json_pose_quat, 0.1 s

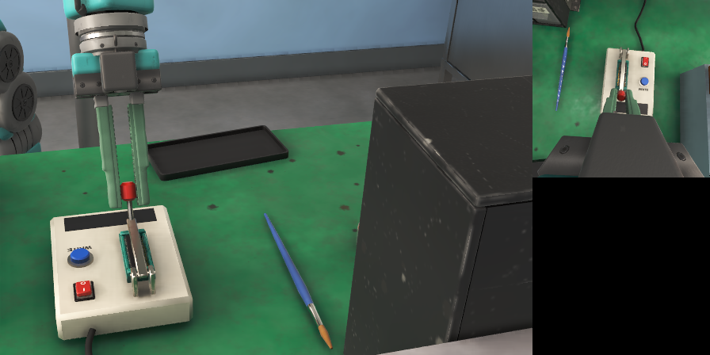R 544 156 857, 50 0 -86, 0 -100 0, 15. Camera 1191 101 1269, -82 25 -52, 26 96 4
{"arm": {"position": [0.544, 0.156, 0.857], "rotation": [0.002, 0.965, 0.000, 0.261], "gripper": 0.015}}

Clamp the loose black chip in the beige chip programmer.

{"arm": {"position": [0.544, 0.156, 0.855], "rotation": [0.000, 0.966, -0.001, 0.257], "gripper": 0.027}}
